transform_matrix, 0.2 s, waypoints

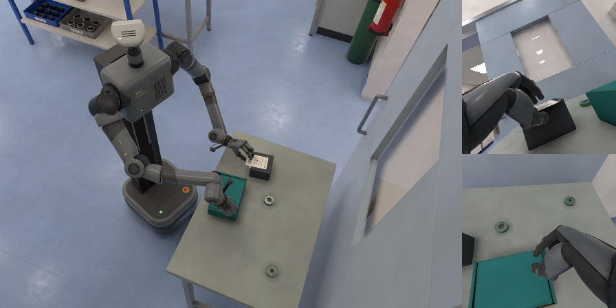R 664 -35 140, -37 47 -80, 89 -6 -45, 4, tips 17 32 123, 25 61 125, 6 44 75, -13 41 67. L 538 249 82, 85 2 -53, -51 -28 -82, 28, tips 17 -24 124, 26 -69 125, 6 -69 124, -13 -40 67. Base. Camera 1119 -667 1712, -34 44 -83, 75 66 5
right matrix: 0.265 0.891 -0.369 0.664 0.878 -0.065 0.474 -0.035 0.399 -0.450 -0.799 0.140; gripper: 0.004; thumb: 0.017 0.032 0.123; index: 0.025 0.061 0.125; middle: 0.006 0.044 0.075; ring: -0.013 0.041 0.067
left matrix: 0.161 -0.507 0.847 0.538 -0.961 -0.276 0.018 0.249 0.224 -0.817 -0.531 0.082; gripper: 0.028; thumb: 0.017 -0.024 0.124; index: 0.026 -0.069 0.125; middle: 0.006 -0.069 0.124; ring: -0.013 -0.040 0.067
base: 0.000 0.000 0.000

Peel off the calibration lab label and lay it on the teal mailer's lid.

right matrix: 0.265 0.891 -0.369 0.663 0.878 -0.065 0.474 -0.035 0.399 -0.450 -0.799 0.140; gripper: 0.005; index: 0.025 0.062 0.125
left matrix: 0.161 -0.507 0.847 0.538 -0.961 -0.276 0.018 0.249 0.224 -0.817 -0.532 0.082; gripper: 0.019; thumb: 0.017 -0.030 0.124; index: 0.025 -0.064 0.125; middle: 0.006 -0.064 0.124; ring: -0.013 -0.040 0.066
